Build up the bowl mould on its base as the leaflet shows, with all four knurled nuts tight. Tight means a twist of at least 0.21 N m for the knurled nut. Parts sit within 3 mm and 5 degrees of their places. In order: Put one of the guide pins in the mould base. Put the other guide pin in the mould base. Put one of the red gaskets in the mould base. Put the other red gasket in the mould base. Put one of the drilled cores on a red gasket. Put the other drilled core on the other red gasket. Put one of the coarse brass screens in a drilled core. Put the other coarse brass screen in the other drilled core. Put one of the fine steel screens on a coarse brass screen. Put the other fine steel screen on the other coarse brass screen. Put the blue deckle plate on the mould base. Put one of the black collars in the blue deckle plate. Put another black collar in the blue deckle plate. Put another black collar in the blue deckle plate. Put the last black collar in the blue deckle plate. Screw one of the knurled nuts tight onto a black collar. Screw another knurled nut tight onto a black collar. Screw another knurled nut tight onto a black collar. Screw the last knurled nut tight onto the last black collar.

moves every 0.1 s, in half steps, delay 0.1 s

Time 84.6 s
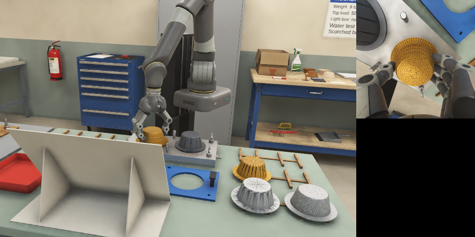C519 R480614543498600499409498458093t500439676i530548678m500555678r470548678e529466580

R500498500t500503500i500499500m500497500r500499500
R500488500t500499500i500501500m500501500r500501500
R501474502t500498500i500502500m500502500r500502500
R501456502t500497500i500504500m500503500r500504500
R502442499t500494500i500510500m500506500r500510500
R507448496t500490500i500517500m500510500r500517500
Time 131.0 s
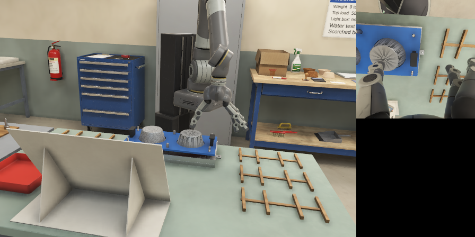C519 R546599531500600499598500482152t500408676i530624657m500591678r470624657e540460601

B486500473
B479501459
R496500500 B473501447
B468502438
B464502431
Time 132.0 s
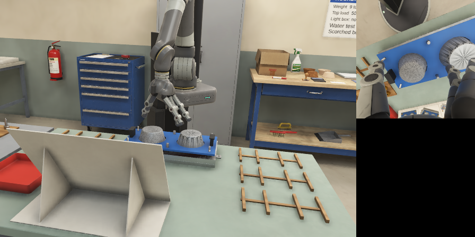C519 R486599554500600500583500444152t500407676i530625657m500591678r470624657e511460619

B477501455
B484501469
R503500498 B491501483
hold
R503500498500498500500
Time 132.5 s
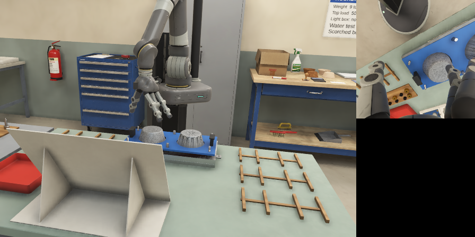C519 R470599565500600500575500434152t500407676i530625657m500591678r470624657e501460628

hold
hold
hold
R489498493t500508500m500492500 B500500500
R473496484500498500500t500512500m500488500
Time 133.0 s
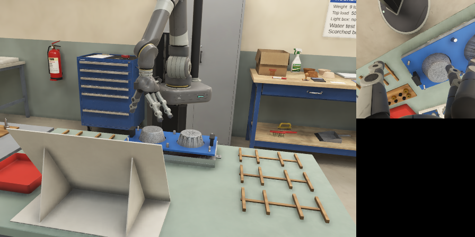C519 R471599565500600500576500435152t500407676i530625657m500591678r470624657e501460628

R450498470500496500500t500511500m500489500
R431500458500496500500t500509499m500489499
R417500450500494500500t500507499m500489499
R408500447500494500500t500507500m500489500
R408500447500494500500t500506499m500488500
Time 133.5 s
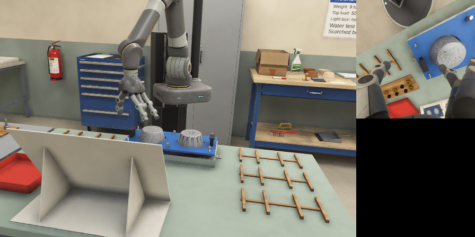C519 R453598555500600500578500438123t500424676i530625657m500569678r470624657e496463617

R410504446498494501500t500507499m500487500
R411516445498494501500t500508500m500488500
R412528446498494501500t500509500m500488500
R413538448498494501500t500509500m500488496
R414542450498494501500t500509500m500488492
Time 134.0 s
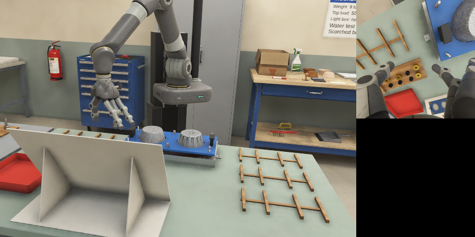C519 R431602541501600500582499442097t500433676i530625657m500553678r470624657e482472599

R417544450498494501500t500510500m500487484
R416544449498494501500t500510500m500488486
R418544448498494501500t500510500m500489492
R419546449497496502500t500511495m500491497
R428546456497496502500t500512489m500495499
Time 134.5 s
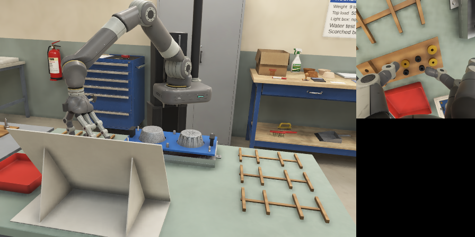C519 R405615526502600501585499447059t500448676i530625657m500531661r470624657e465490584

R440542464498496501500t500511485m500497499
R458532474498496501500t500513486m500498500
R476520484t500510492
R490508492t500508496
Rt500505500
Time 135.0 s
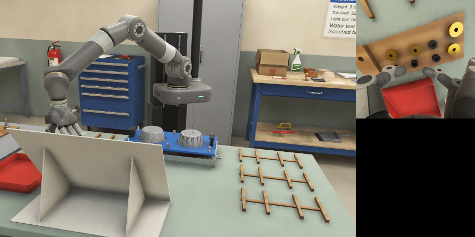C519 R392624518502600500587499450035t500468658i530625657m500526660r470624657e454506577

R500498500t500497503i500498501m500493497r500498502
Rt500502501i500499500m500501500r500501500
Ri500501499m500502501
hold
R500506500i500501500
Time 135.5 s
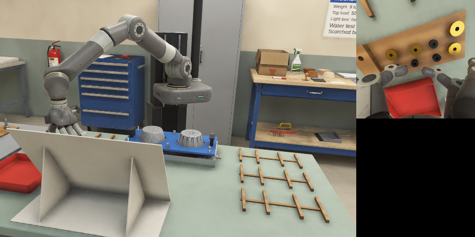C519 R392624518501600499587499450031t500471658i530625656m500525660r470625657e454506577

R500518500
R500526500
R500526500
R500518500
R501512502
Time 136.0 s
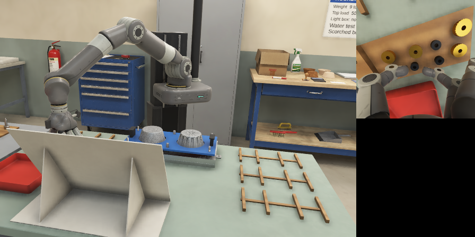C519 R392629518501600500586499450031t500472658i530625657m500526660r470624658e453509576

R500506500
hold
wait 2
R501500502t500505500m500495500
R500502500
R500502500m500495500
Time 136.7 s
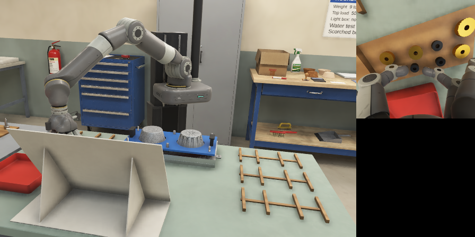C519 R392630518501600499587499450031t500472658i530625657m500526660r470624658e453510576

Rt500503500m500495500
Rt500503500m500495500
Rt500503500m500495500
Rt500504500m500495500
Rt500500499m500499499
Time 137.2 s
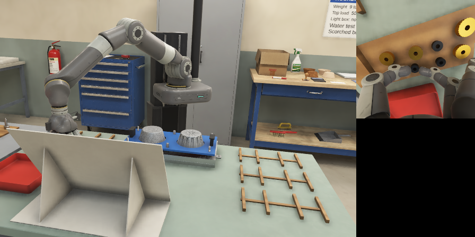C519 R392631518501600499586499450016t500478658i530625657m500517660r470624658e453510576

Rt500501498i500499501m500497498r500499500
Rt500502498i500495504m500495497r500496503
Ri500492507r500494505
Rt500503499i500493506m500495498r500496503
R500498500t500504499i500492506m500494498r500496503
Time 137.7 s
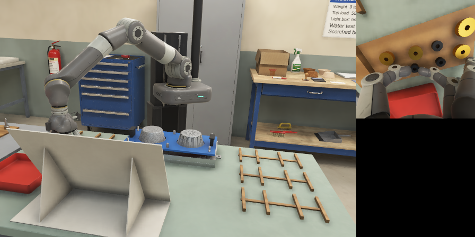C519 R392631518501600499587499450014t500478658i530619662m500516660r470615665e453510576

R500486500i500492506r500497502
R500470500t500504498i500493505r500498501
R500446500i500492505m500494497r500499500
R503426501
R515412502i500495503r500503498
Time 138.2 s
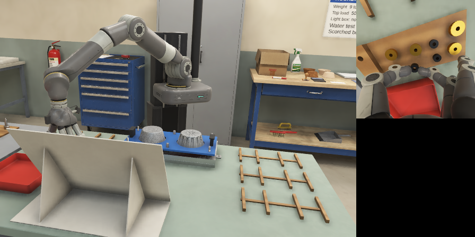C519 R392624518501600499587499450014t500478658i530609669m500515660r470605672e454506578

R533412508i500495503
R559422511
R582438515
R599460519
R609478519
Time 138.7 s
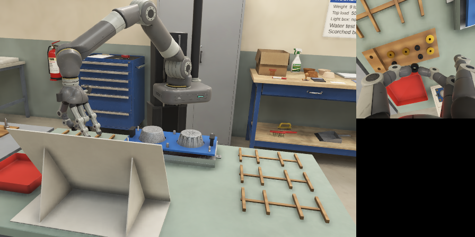C519 R404603520501600499586499450014t500478658i530602674m500515660r470604673e465490585

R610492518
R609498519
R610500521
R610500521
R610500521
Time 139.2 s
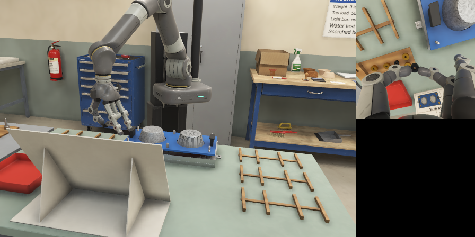C519 R437600526501600499586499450014t500478658i530602674m500515660r470605673e482476593

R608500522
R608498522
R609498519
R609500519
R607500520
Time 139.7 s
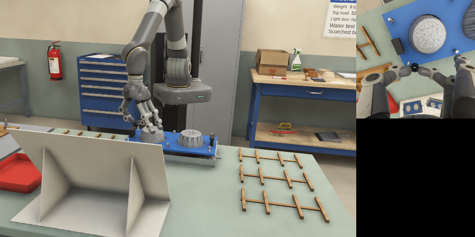C519 R467600532501600499586499450012t500479658i530602674m500514660r470605673e495468602

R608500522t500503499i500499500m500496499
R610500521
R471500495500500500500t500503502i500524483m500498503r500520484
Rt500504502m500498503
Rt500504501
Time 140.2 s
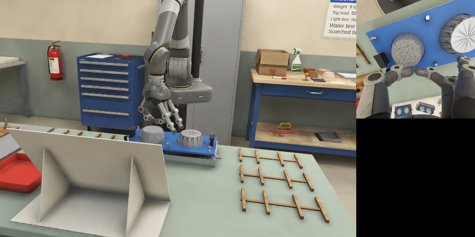C519 R479600535499600499586500449001t500484657i530614666m500508659r470612667e501465608

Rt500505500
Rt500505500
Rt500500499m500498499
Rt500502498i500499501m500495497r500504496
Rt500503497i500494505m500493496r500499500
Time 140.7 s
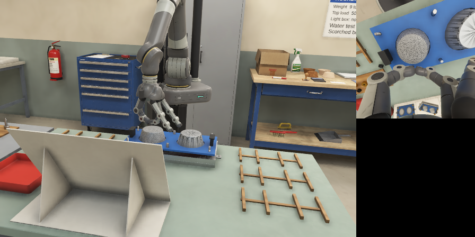C519 R478600534501600499586499450000t500487658i530624657m500508661r470619662e500466607

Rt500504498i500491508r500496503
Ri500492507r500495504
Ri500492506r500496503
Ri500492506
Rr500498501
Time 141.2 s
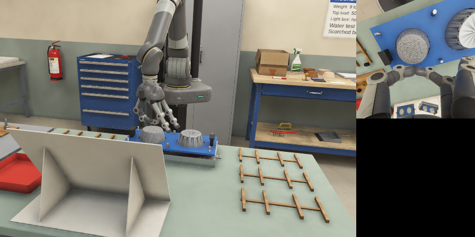C519 R479600534501600499586499450000t500488658i530612668m500506660r470610669e499466606

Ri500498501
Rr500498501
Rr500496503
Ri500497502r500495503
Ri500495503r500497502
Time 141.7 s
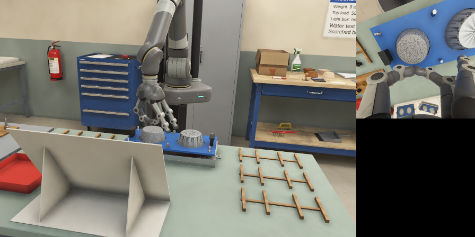C519 R478600534501600499586499450000t500488658i530607670m500506660r470607671e499466606

Ri500496502r500501499
R489498502500508500500t500499499i500502499m500500498r500506496
R473496505500518500500t500488502i500512492m500513500r500511492
R446496512500534500500t500480500i500517487m500524500r500516488
R420498519500552500500t500480501i500512490m500523501r500515488
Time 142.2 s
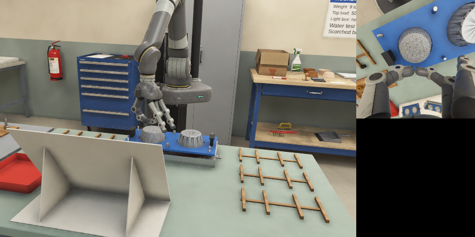C519 R476600535501600499583499444001t500485658i530608670m500509659r470610669e499466607

R403500523500564500500i500511491
R395500525500570500500
R395510525501570502500
R395522525501570502500t500499500
R402540524500566500500
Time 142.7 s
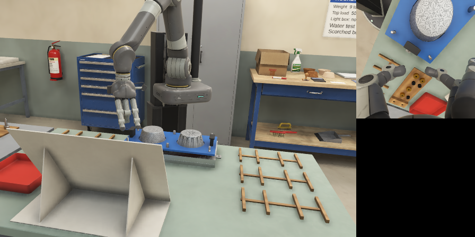C519 R447601542500600499531499405044t500465658i530625657m500532660r470624657e493468604

R407554520500562500500
R409562521501558502500
R414566521499556503500
R420562519498552501500
R427554519498548501500
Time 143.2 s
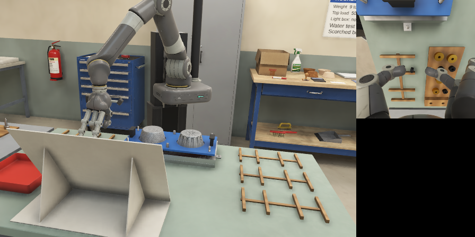C519 R422617548500600500473500404044t500465658i530625657m500532660r470624657e481478591

R445540513499536503500
R466526507499522503500
R485512502498510501500
hold
hold
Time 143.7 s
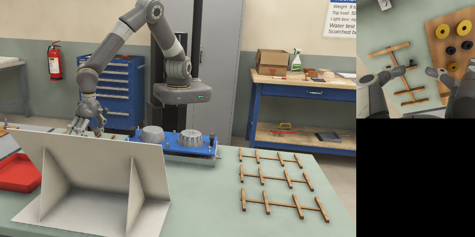C519 R411625550500600500450500414044t500465658i530625657m500532660r470624657e473486584

hold
hold
R500506500
R500514500
R502522499
